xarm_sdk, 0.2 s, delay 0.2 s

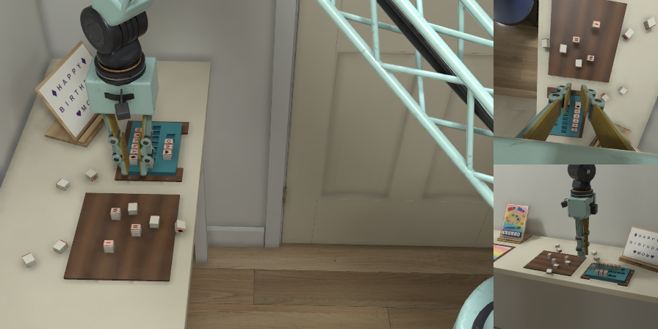R 646 -552 81, 1 -2 -100, 100 -1 1, 26. Base. Camera 406 424 1035, 1 -71 -70, -100 -2 1
arm.set_servo_cartesian([646.1, -551.8, 80.9, 179.3, 1.3, 89.6])
arm.set_gripper_position(126)
base.move(0.0, 0.0, 0.0)

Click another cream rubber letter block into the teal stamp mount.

arm.set_servo_cartesian([635.3, -453.8, 80.3, 179.9, 0.4, 89.6])
